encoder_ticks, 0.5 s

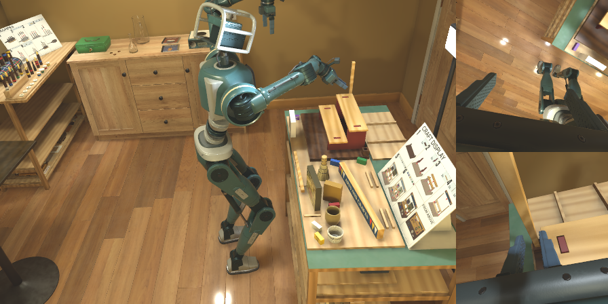R joints 103 -11 -117 60 -115 70 95, 644 58 1014, 74 -19 -65, -24 -97 2, 24. L joints -2 132 32 97 137 -107 27, 332 334 1273, 0 0 -100, 0 -100 0, 110. Torso joints 392. Base. Camera -252 -1645 2014, 12 80 -59, 97 -21 -9
3225,1925,719,2730,735,2841,3125,24,2025,3549,2414,3149,3612,836,2360,110,392,0,0,2048

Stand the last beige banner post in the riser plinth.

3327,2027,761,3000,874,2993,2965,30,2025,3549,2414,3149,3612,836,2359,110,392,0,0,2048
